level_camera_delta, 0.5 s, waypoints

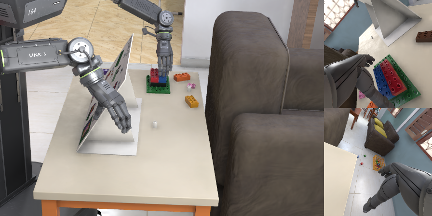R -96 682 1248, 0 100 0, 88 0 -47, 81, tips 13 -10 103, 18 89 104, 3 90 105, -11 90 102, -24 88 86. L 38 860 2040, -1 100 0, -9 0 100, 81, tips 13 22 96, 18 -103 95, 4 -101 98, -10 -101 96, -23 -96 79. Base. Camera 923, 2 45 89, 100 -5 0

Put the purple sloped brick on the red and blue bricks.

R499500499500500500500 L410480530500430499500t500499501i500504503m500501501r500499500l500499499 B500500500
